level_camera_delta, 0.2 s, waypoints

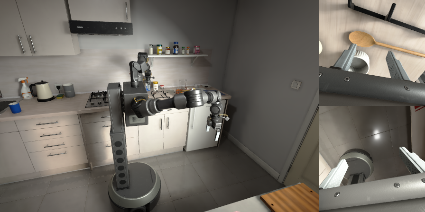R 387 623 934, 0 100 0, 21 0 -98, 110. L -142 595 1956, 0 100 1, 34 1 -94, 64. Base. Camera 1618, 0 40 92, 100 -1 0

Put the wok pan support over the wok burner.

R498498500500500500500 L497498500500500500500 B546499485
